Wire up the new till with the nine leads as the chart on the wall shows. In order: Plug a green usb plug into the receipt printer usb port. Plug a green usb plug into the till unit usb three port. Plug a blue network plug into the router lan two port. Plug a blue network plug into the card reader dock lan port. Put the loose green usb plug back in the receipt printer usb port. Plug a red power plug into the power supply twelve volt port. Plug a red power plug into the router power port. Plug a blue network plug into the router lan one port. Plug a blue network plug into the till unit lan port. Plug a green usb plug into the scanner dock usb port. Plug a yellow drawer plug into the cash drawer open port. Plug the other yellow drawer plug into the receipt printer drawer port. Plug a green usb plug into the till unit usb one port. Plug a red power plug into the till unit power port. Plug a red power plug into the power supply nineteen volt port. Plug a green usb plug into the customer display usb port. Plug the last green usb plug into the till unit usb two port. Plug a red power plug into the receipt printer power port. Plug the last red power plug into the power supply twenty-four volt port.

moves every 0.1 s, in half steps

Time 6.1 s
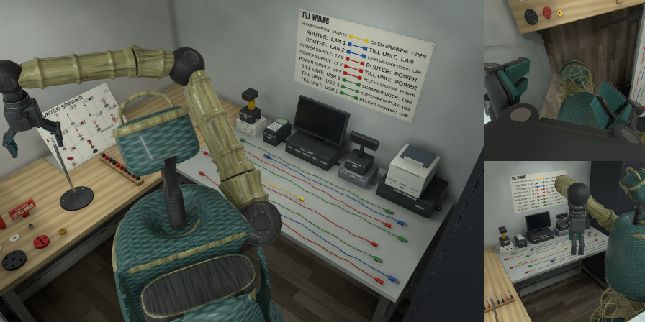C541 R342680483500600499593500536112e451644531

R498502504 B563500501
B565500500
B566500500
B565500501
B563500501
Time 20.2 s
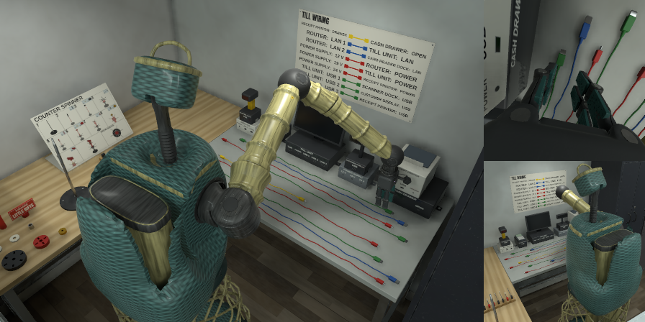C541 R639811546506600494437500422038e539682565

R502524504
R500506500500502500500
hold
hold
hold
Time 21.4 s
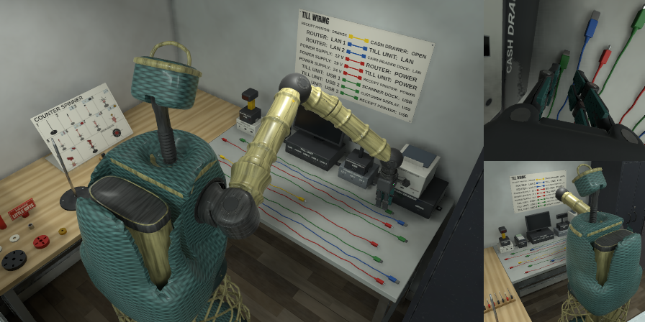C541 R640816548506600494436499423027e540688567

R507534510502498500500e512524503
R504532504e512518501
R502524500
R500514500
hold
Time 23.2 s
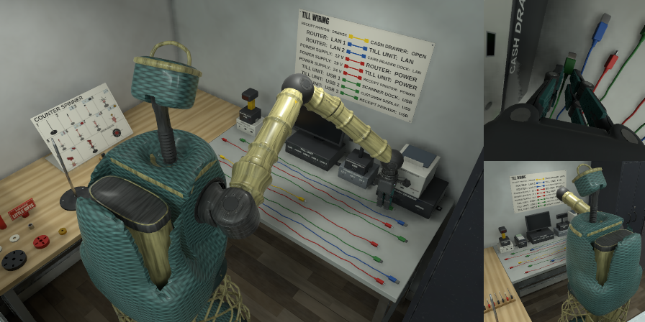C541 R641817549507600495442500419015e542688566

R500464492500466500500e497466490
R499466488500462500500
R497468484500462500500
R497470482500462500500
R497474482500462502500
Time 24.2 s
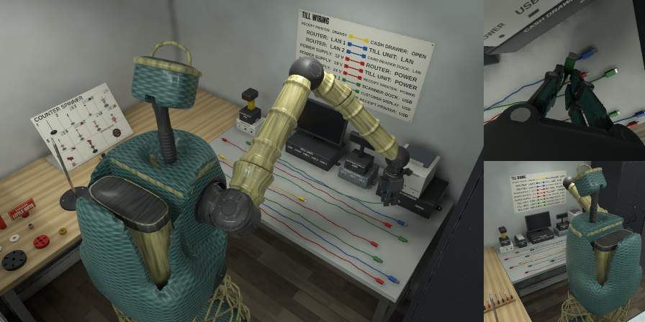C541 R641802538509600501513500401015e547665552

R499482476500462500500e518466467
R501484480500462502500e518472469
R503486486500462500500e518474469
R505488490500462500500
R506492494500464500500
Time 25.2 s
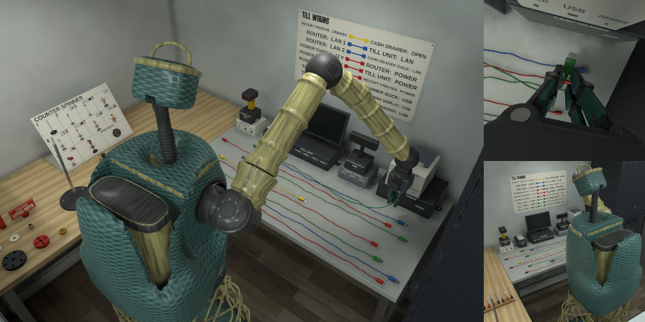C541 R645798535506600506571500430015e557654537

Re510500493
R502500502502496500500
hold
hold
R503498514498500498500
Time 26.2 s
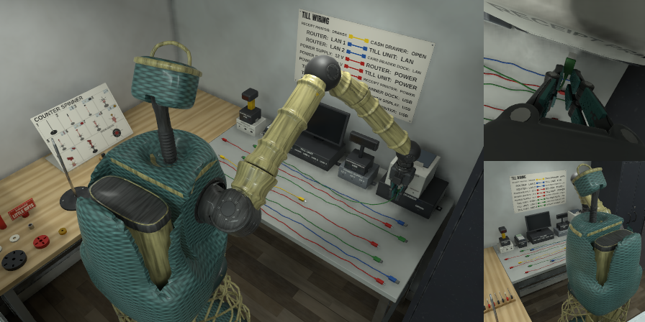C541 R650798544507600505576498435015e557658540

R511500517e502510506
R511498517e502510506
R513500519e504512506
R515500521e504512506
R509500513e502504502
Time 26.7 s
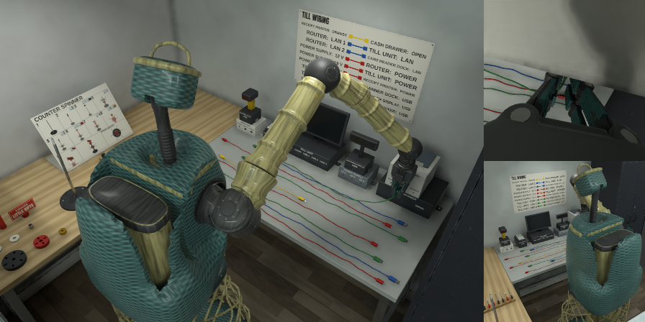C541 R652797547506600505577498436015e558661542

R502500502e500496496
R500500502e500494496
Re500498498
hold
hold
R500500504502500500516
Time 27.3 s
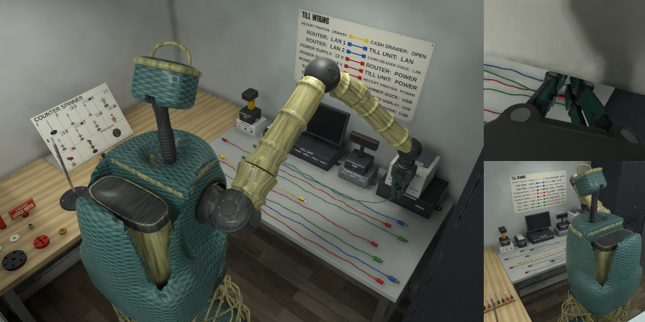C541 R652798547507600505576498435015e557661542

hold
hold
R500498498
R498494496
R494480492500498500500
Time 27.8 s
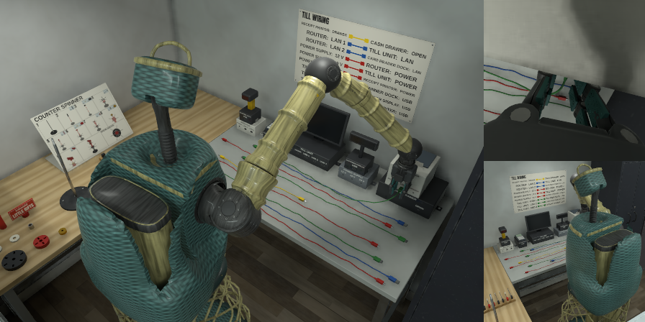C541 R652798548507600506576498435031e558660541

R486462493500496500500
R466450506500486500500
R440450524498476500500e446454503
R421472545498474500500e437466516
R412498563498474500500e441480522
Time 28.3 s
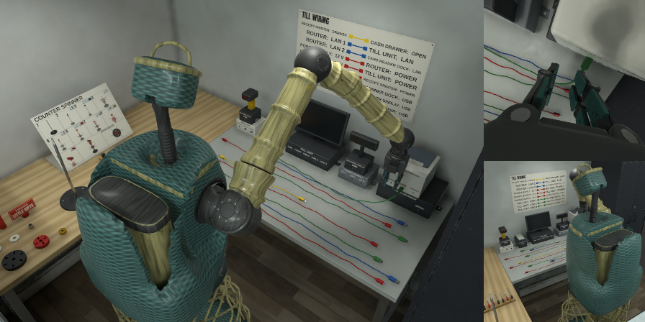C541 R640787552507600506585498448031e547650541

R414510567498474502500e445488523
R414512567500474502500e445492523
R412512567500476502500
R410510571500476500503
R410510571500474500500e445494523
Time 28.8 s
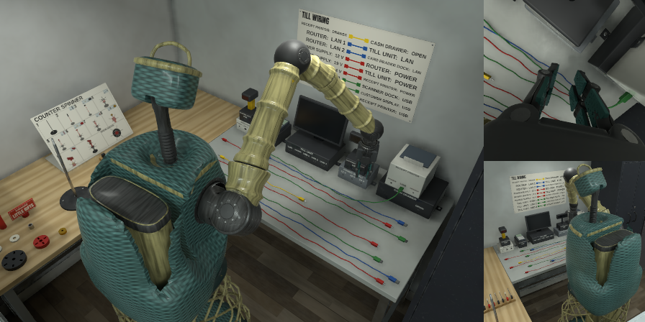C541 R619790569505600507594498467031e532647547

R412512567498474502500
R412512567498476502500e459494510
R412512567500476502500e472488498
R412510567500476502500e478488497
R412510567500476500500e484488497
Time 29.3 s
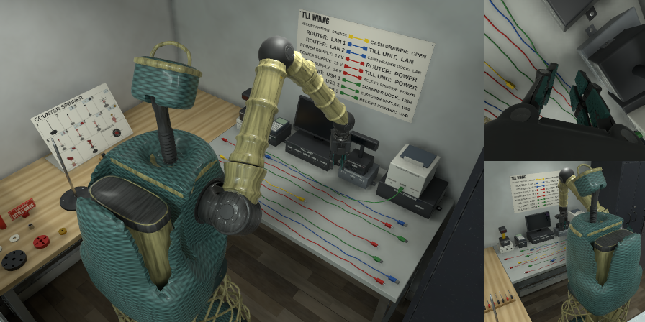C541 R595794588503600506599498490034e520645551

R412512569500474500500e490492497
R412512569500474502500e494496498
R414510567500476502500e494500502
R414510567500476502500e494502504
R412512567500476502500e487508509
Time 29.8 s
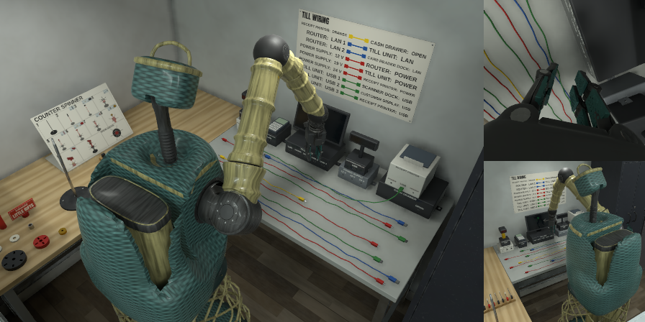C541 R569797609501600506599498516034e517645551

R412512569500476500503e491510511
R412512567500474500500e501512510
R412512567500474502500e503516512
R412512567500476502500e499522516
R412510569502476502500e499522518
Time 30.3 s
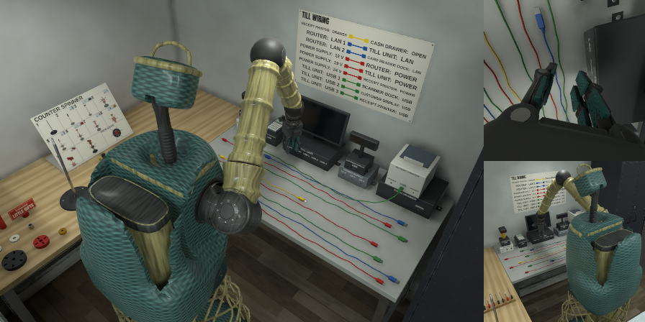C541 R545800628500600505592499538037e514649556

R412512569502474502500e503528520
R414514567500474500500e509532521
R414514567500476500500e509538523
R414516567500476502500e517544525
R422526559500474502500e516552527
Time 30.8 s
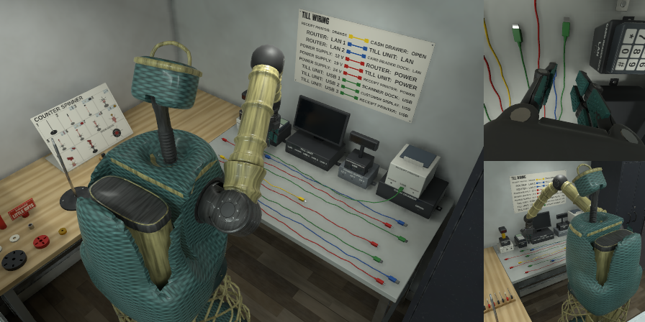C541 R521804647498600504581499559037e515659562

R437538550500474500500e514558529
R458546532502480500500e521554523
R479542515502486502500
R494526504
hold
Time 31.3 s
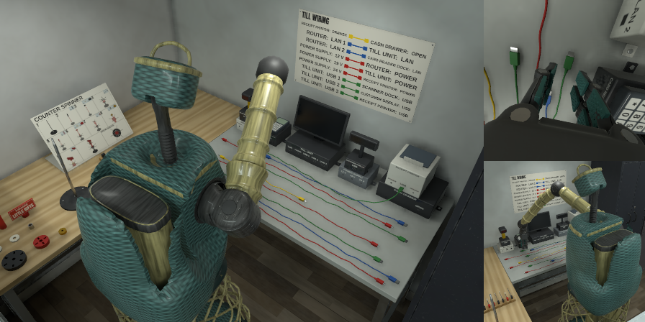C541 R511814655497600503570500571037e519671568

hold
hold
R502510500500498500493
R502522502500494498489
R502530502
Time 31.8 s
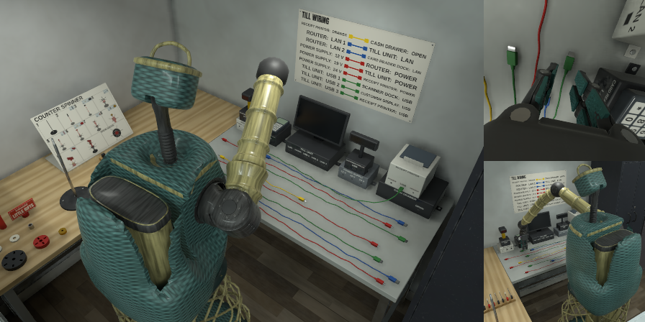C541 R512816655497600503569499573026e519673568

R502530502500498500500
R502526500
R500522500
R498514500
hold
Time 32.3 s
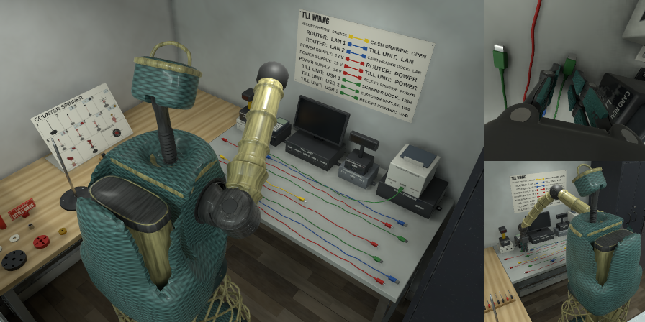C541 R512823655497600503568500573026e520678570

hold
R500500500500500500482
hold
hold
hold
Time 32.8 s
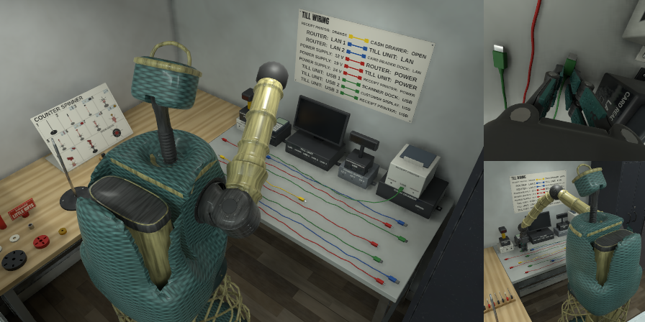C541 R512823656497600503568500573015e520678570

hold
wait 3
R500482500
R500460498502504500500
R504444494502516500500
R513440487500528500500
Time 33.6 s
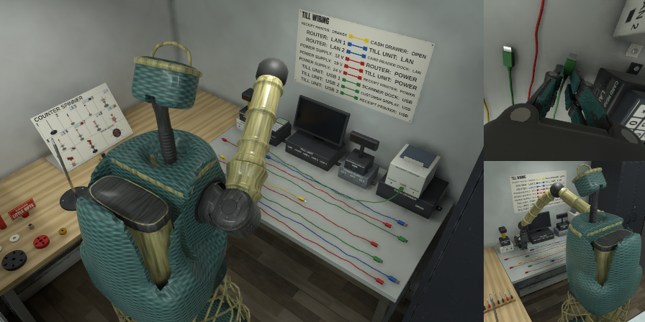C541 R512817655497600504570499572015e519672568

R526448475498536500500
R538462464498538500500
R551478449500538500500
R562492440500536500500
R564500436500536500500
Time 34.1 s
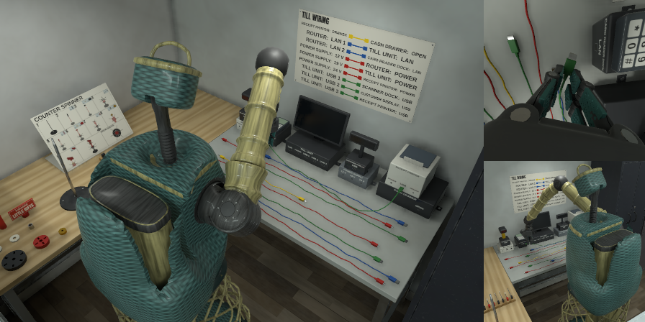C541 R523807644499600505591499541015e519659561

R566502434498538500500
R566502434498538500500
R566502434500538500500
R568502434500538500500
R568500434500538500500
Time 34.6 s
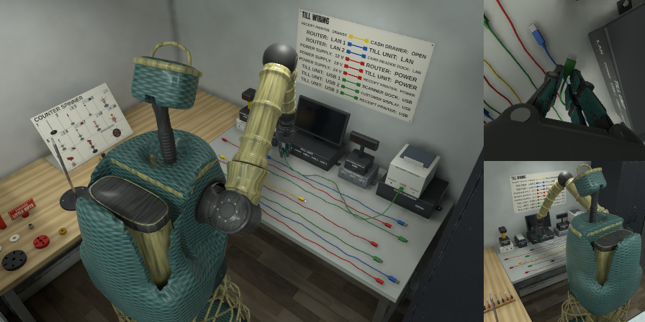C541 R542808625500600506600499506015e525652554

R566500434498536500500
R564502434498536498500
R566502434498538498500
R566502436500538500500
R564506442500538500500
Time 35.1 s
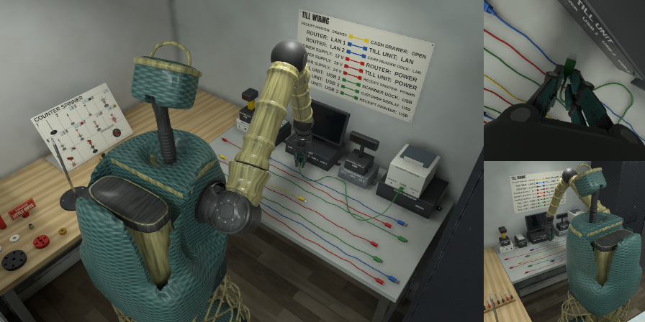C541 R560808607502600505596499471015e532647547

R561510448500538500500
R556518463500536498500
R549526479498534498500
R538532496498528500500
R530532508500522500500
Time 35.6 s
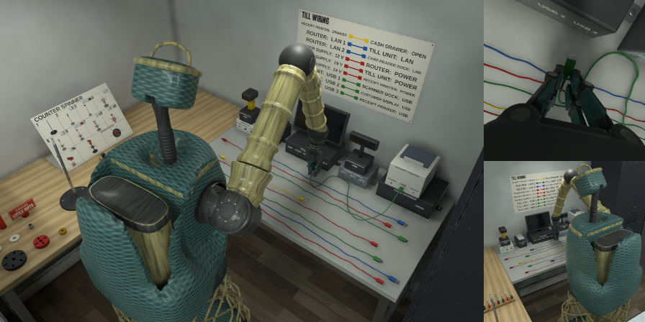C541 R573813598503600504583499444015e538651548

R516522505500514498500
R506506502
hold
hold
R498500500
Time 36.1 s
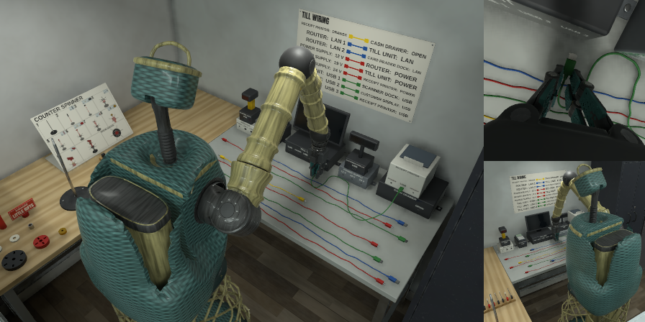C541 R576817599504600504578499437015e538654550

R498500504
R501500514500500502500
R504500526
R506502526500500502500
R509502523502500502500
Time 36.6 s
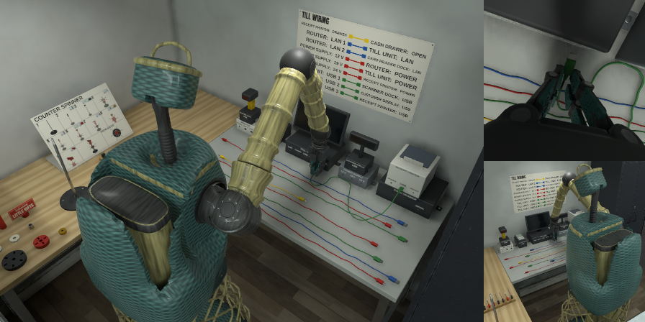C541 R577817604503600503578500437015e539656551

R511500519
R513498517
R513500517
R515500521
R509500515
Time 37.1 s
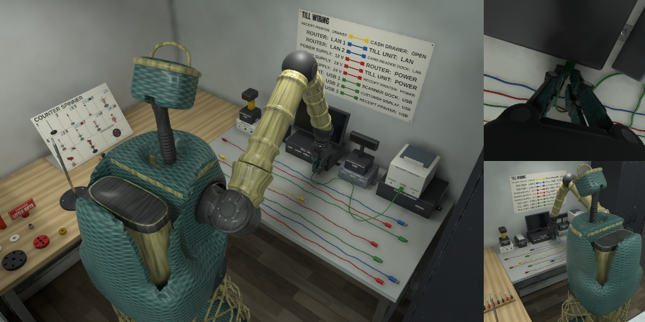C541 R580817607502600503577501437015e541659552

R502500504
R500500502
hold
R500498502
hold
R500498502500498500516
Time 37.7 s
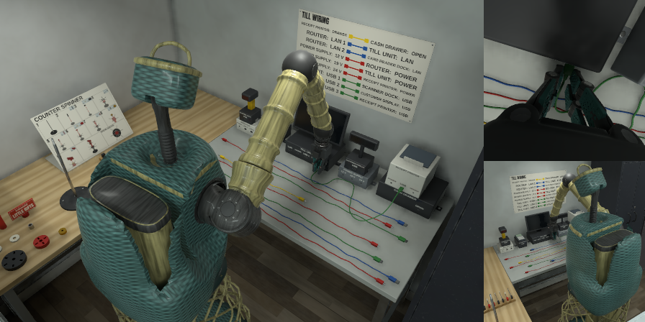C541 R580817608502600504577501437015e541658551

hold
hold
R500500498
R500496498
R496482496
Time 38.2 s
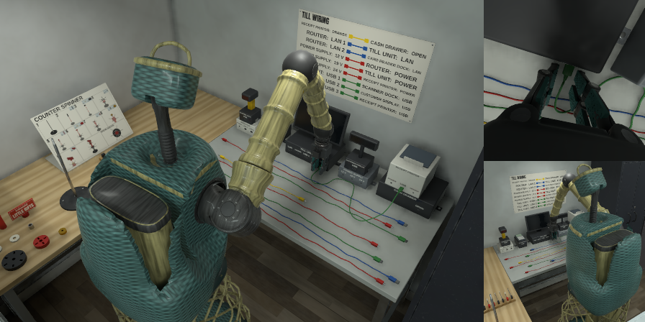C541 R580817608502600504578501437031e541658551

R492468492500498500500
R485462491502486500500
R480462497502474500500
R474470504500466500500
R467480512500464500500
